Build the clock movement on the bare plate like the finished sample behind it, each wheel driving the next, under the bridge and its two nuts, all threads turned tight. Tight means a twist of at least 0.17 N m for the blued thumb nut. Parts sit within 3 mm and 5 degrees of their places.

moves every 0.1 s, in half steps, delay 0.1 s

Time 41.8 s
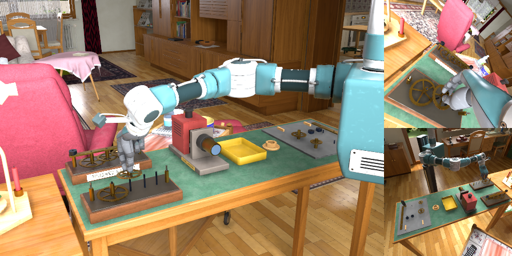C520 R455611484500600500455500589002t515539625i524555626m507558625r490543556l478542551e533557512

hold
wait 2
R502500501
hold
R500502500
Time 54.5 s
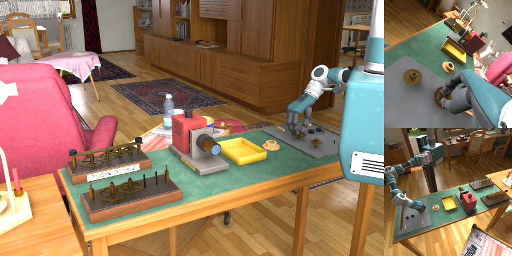C520 R601627594500600500408500461013t515532624i523558626m507560626r490541566l479539559e673565545

Rt500505500i500494500m500494500
Rt500505500i500495500m500494500
Rt500502499i500498499m500499499
Rt500507498i499497498m499498498r500500499l500500499
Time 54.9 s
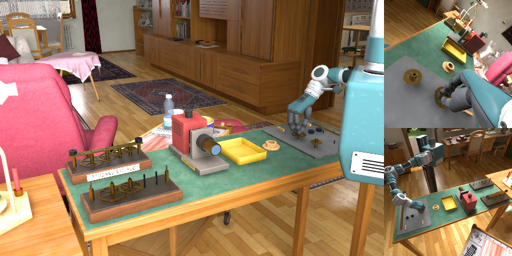C520 R601627594500600500408500461005t515534625i524553626m507554626r490541566l479539559e673565545

Rt500510496i499496497m499497497r500500497l501500497
Rt501509497i500500499
Rt501506498m500498499r500500497
Ri499498499m500497499r500500497l500500498
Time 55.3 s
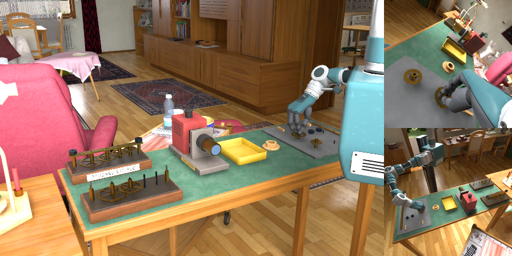C520 R601628594500600500408500461003t515536624i524552626m506555625r490541563l479540557e673565545

Rt500504499l500500498
R499492497r500500497l500500498
R499480497
R501456498
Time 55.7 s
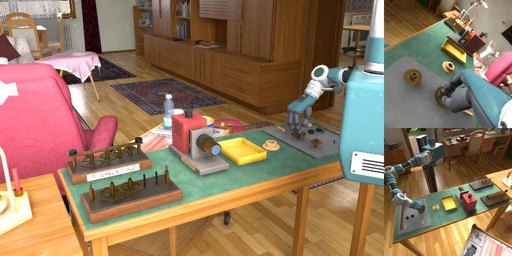C520 R601627594500600500408500461004t515535624i524553626m506555625r490540560l479540555e673565545

R501430498r500501499l500501499
R499408497
R499394497
R496388495t500506499i499496499r499501499
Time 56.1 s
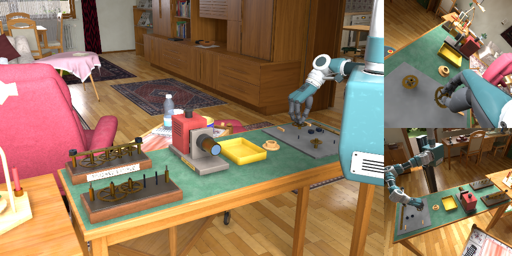C520 R601615594500600500408500461004t515535624i524553626m506555625r490541559l479540553e674564544

R491388492500502500500t500506498i499496498l500501499e488496511
R478396482501506498500t500507498m500496498r500501498e483502516
R461404469499512497500r500501498l500501498
R441424454498518499500
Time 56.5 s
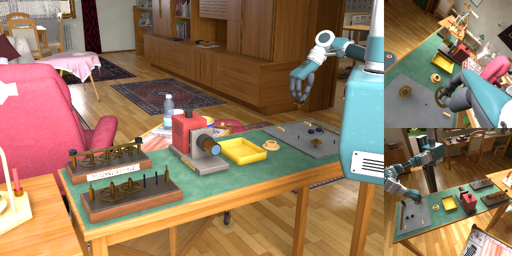C520 R599590592500600501407500464003t515536624i523553625m506555625r490542557l478542552e671564547

R428446441500522500500
R419470433500526500500
R414486430500528500500
R412496429499528502500
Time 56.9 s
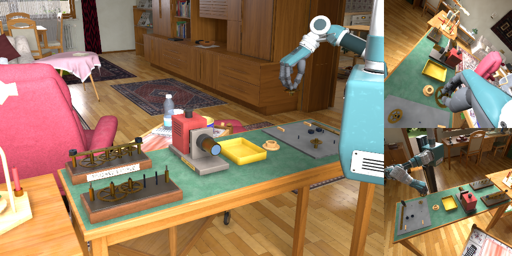C520 R584580581501600500402501479003t515536624i523553625m506555625r490543556l478542551e669562549

R410500428499528502500
R410498428499528502500
R412498429500528500500
R413500427500528500500
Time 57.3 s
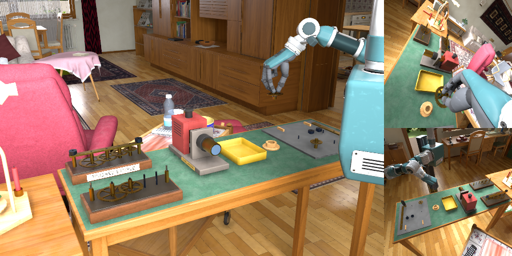C520 R568580569501600500400501496003t515536624i523553625m506555625r490543556l478542551e665560552

R413500427499528502500
R413500427499528502500
R414498430499528502500
R412498429500528500500
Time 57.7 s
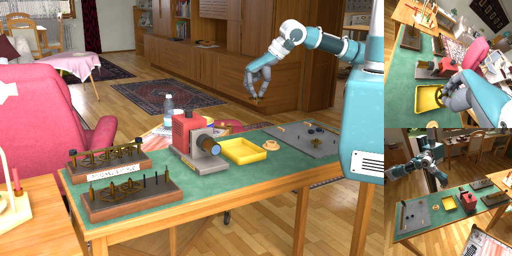C520 R548580553500600500402500518003t515536624i523553625m506555625r490543556l478542551e646557563

R412498429500528500500e382484535
R413498427500528500500e373478527
R415498428500528500500e366478516
R415500428500528500500e359482504
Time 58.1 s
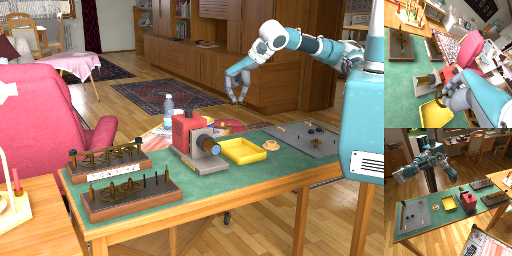C520 R530580539500600500407500537003t515536624i523553625m506555625r490543556l478542551e619553569

R414498430502528501500e357480491
R414498430502530501500e360476479
R415498428500528500500e365478468
R415498428500528500500e368482456
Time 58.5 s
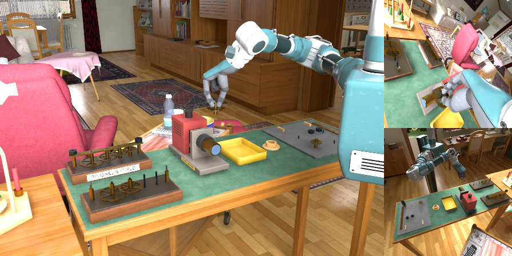C520 R512580526500600500416500555003t515536624i523553625m506555625r490543556l478542551e590548565

R413498427500528500500e374480445
R412500429502528501500
R414498430502528501500
R415500428502528501500e397484420
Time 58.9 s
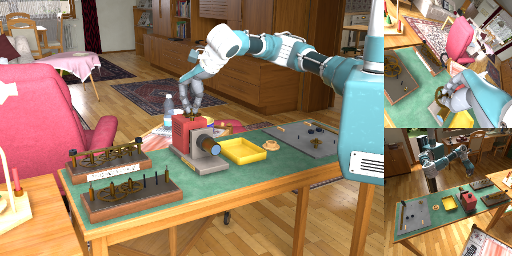C520 R496580514501600500427501568003t515536624i523553625m506555625r490543556l478542551e570545556

R415502428500528500500e408466410
R414510430499528502500e417474406
R417524432501526503500e422496405
R427550439502522501500
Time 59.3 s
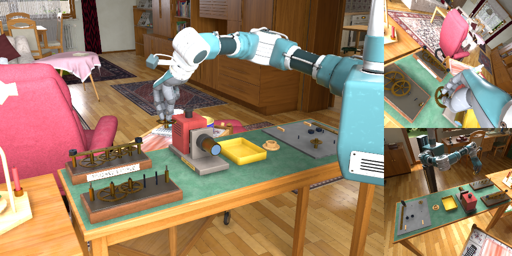C520 R476582498501600500444501583003t515536624i523553625m506555625r490543556l478542551e547540533

R441574451500518500500
R461590469499514502500
R480596483
R495580492e489544491
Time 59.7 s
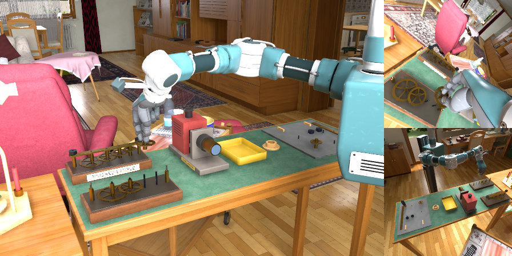C520 R465597489501600500454500589003t515536624i523553625m506555625r490543556l478542551e538550523

R500556496e497526498
R502530497
hold
hold
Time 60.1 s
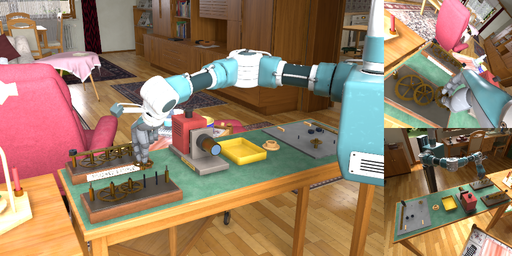C520 R464607489500600500454500589003t515536624i523553625m506555625r490543556l478542551e538554522

hold
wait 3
R503500499
hold
R503500499
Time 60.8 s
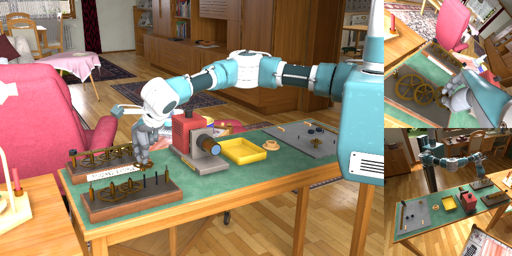C520 R464608489500600500454500589003t515536624i523553625m506555625r490543556l478542551e538554523

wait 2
R501502498
R501506498
R501508498
R501506498t500508497i500497499
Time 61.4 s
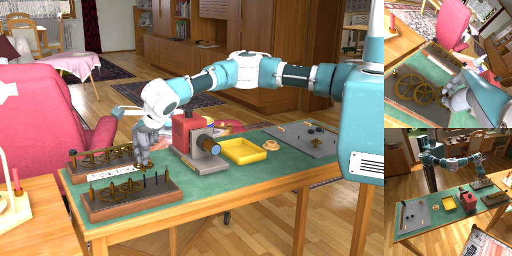C520 R464609489500600500454500589003t515536624i523553625m506555625r490543556l478542551e538554523

R501506498
R504508498
R504510498
R501512498
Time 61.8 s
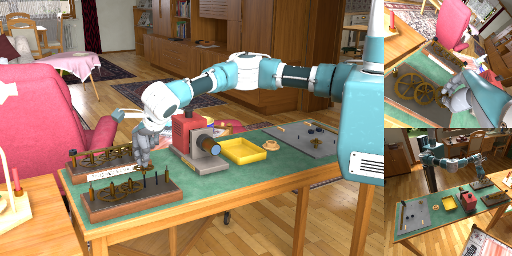C520 R465610489500600500454500589003t515536623i524553625m506555625r490543556l478542551e538555523

R501512498
R501512498
R502510497
R501510498
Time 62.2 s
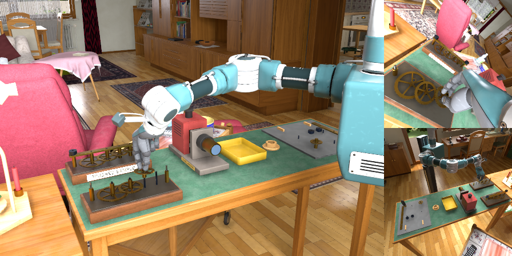C520 R465613489500600500454500589003t515536623i524553625m506555625r490543556l478542551e538557523

R501512498
R501514498
R501514498
R503512499
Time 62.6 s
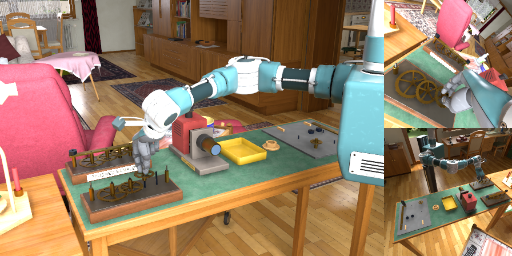C520 R464615489500600500454500589003t515536624i524553625m506554625r490543556l478542551e538558523

R503510499
R503512499
R503512499
R503512499
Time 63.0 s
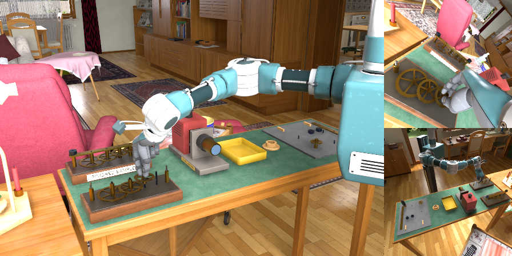C520 R464618489500600500454500589003t515536624i524553625m506554625r490543556l478542551e538559522

R502512501
R502512501
R502512501
R503512499
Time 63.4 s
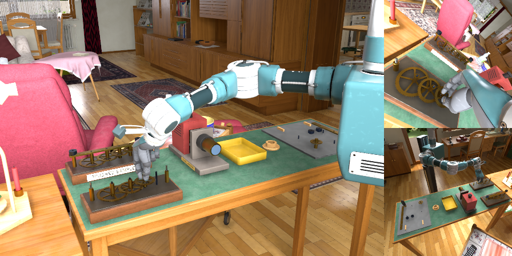C520 R464620489500600500454500589003t516536624i524553625m506554625r490543556l478542551e538561522

R503510499
hold
R503498499
hold
hold
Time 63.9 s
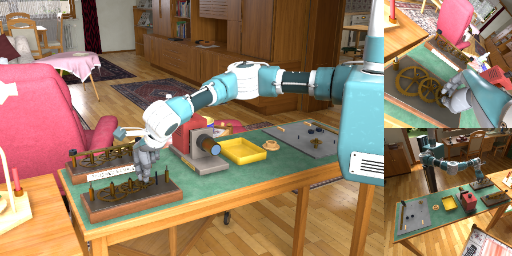C520 R465621489500600500454500589003t516536624i524553625m506554625r490543556l478542551e538562522

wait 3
R502500501t500504499i499498499m500499499
Rt500501500i500499500m500499500
Rt500499500i500501500m500501500
Rt500499500i500502500m500502500
Rt500498500i500503500m500503500
Rt500498500i500503500m500504500
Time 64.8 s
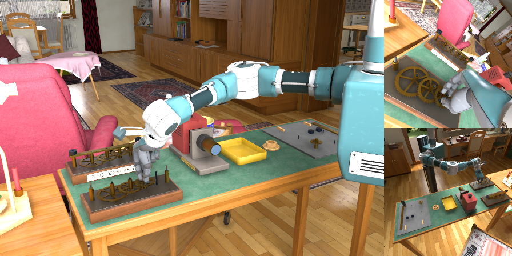C520 R465621489500600500454500589006t516533624i524554625m506555625r490543556l478542551e538562522

Rt499495500i500509500m500507500r500499502l501498502
Rt499495500r500498506l500499503
Rt499497500m500505501l500498506
Rt500501500i499502500l500500504
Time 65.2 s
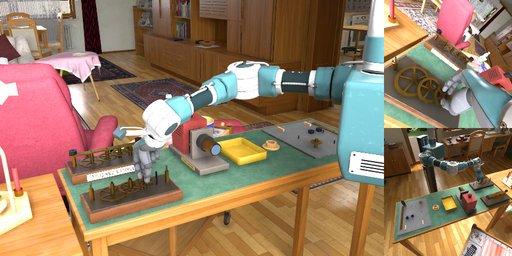C520 R465621489500600500454500589019t515528624i524562625m506562625r490541560l478540553e538562522

Rr500500502l500500502
Rr500500502l500500502
Rr500500502
Rr500500502
Rr500500502l501500501
R502496497t500497500i500504500m500503500
